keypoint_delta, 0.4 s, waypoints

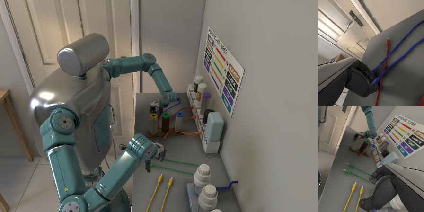R 5 743 627, 0 100 -1, 55 1 83, 58, tips 15 10 124, 21 83 125, 4 83 125. L 15 910 1165, -2 100 -2, 75 0 -67, 10, tips 15 -35 123, 21 -60 124, 4 -59 124. Base. Camera 928, 2 58 81, 100 -3 0

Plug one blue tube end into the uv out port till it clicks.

R500500500498500496503500504t500500500i501500500m500500500 L500500500493500506507500494t500498499i500502500m500500501 B500501500
